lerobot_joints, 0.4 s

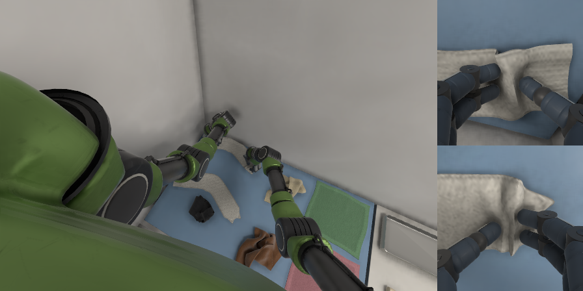R joints -29 22 51 32 -44 126, 543 85 818, 1 0 -100, -42 -91 0, 16, tips 0 -17 145, 12 15 146, -12 16 146. L joints 5 26 45 -40 -81 -70, 574 336 818, 1 0 -100, -26 97 0, 18, tips 0 18 145, 12 -18 146, -12 -17 146. Torso joints 767. Base. Head 29 60. Camera 92 33 1757, 44 24 -86, 48 -88 0
{"right_j1.pos": -29.4, "right_j2.pos": 22.2, "right_j3.pos": 51.1, "right_j4.pos": 32.5, "right_j5.pos": -43.5, "right_j6.pos": 126.2, "right_grip.pos": 13, "right_thumb_x.pos": 0.0, "right_thumb_y.pos": -17.5, "right_thumb_z.pos": 145.2, "right_index_x.pos": 11.5, "right_index_y.pos": 15.5, "right_index_z.pos": 146.4, "right_middle_x.pos": -11.5, "right_middle_y.pos": 16.4, "right_middle_z.pos": 146.2, "left_j1.pos": 5.1, "left_j2.pos": 26.1, "left_j3.pos": 44.8, "left_j4.pos": -39.9, "left_j5.pos": -81.3, "left_j6.pos": -69.9, "left_grip.pos": 14, "left_thumb_x.pos": 0.0, "left_thumb_y.pos": 17.7, "left_thumb_z.pos": 145.1, "left_index_x.pos": 11.5, "left_index_y.pos": -17.8, "left_index_z.pos": 145.9, "left_middle_x.pos": -11.5, "left_middle_y.pos": -17.3, "left_middle_z.pos": 146.2, "t1.pos": 767.4, "forward.pos": 0.0, "left.pos": 0.0, "turn_left.pos": 0.0, "pan.pos": 28.7, "tilt.pos": 59.7}

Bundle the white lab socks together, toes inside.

{"right_j1.pos": -29.6, "right_j2.pos": 23.2, "right_j3.pos": 49.2, "right_j4.pos": 32.7, "right_j5.pos": -42.8, "right_j6.pos": 125.9, "right_grip.pos": 4, "right_thumb_x.pos": 0.0, "right_thumb_y.pos": -11.3, "right_thumb_z.pos": 145.2, "right_index_x.pos": 11.5, "right_index_y.pos": 9.0, "right_index_z.pos": 146.3, "right_middle_x.pos": -11.5, "right_middle_y.pos": 10.0, "right_middle_z.pos": 146.2, "left_j1.pos": 4.6, "left_j2.pos": 26.4, "left_j3.pos": 44.1, "left_j4.pos": -39.7, "left_j5.pos": -81.3, "left_j6.pos": -69.3, "left_grip.pos": 6, "left_thumb_x.pos": 0.0, "left_thumb_y.pos": 11.2, "left_thumb_z.pos": 146.0, "left_index_x.pos": 11.5, "left_index_y.pos": -13.0, "left_index_z.pos": 146.8, "left_middle_x.pos": -11.5, "left_middle_y.pos": -11.1, "left_middle_z.pos": 147.2, "t1.pos": 767.1, "forward.pos": -0.1, "left.pos": 0.0, "turn_left.pos": 0.0, "pan.pos": 28.7, "tilt.pos": 59.7}
